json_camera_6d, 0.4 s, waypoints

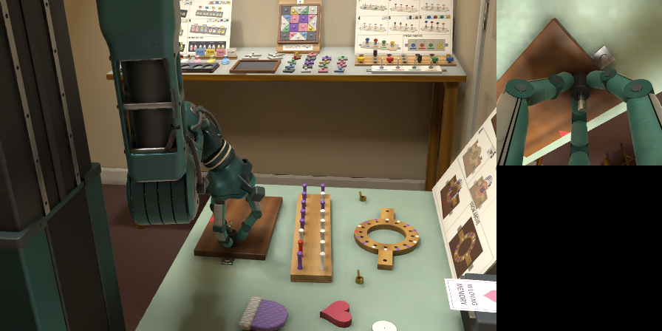R -31 133 1099, 5 92 40, -99 9 -9, 19, tips 0 -16 152, 16 9 153, -16 9 153. Base. Camera 595, -5 -92 -40
{"arm": {"position": [-0.031, 0.133, 1.099], "rotation": [0.121, 0.387, -0.914, -0.991, 0.092, -0.093], "gripper": 0.019, "thumb": [0.000, -0.016, 0.152], "index": [0.016, 0.009, 0.153], "middle": [-0.016, 0.009, 0.153]}, "base": [0.000, 0.000, 0.000]}

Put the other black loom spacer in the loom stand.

{"arm": {"position": [-0.023, 0.108, 1.089], "rotation": [0.113, 0.387, -0.915, -0.992, 0.088, -0.085], "gripper": 0.038, "thumb": [0.000, -0.029, 0.152], "index": [0.026, 0.015, 0.153], "middle": [-0.026, 0.015, 0.153]}, "base": [0.000, 0.000, 0.000]}
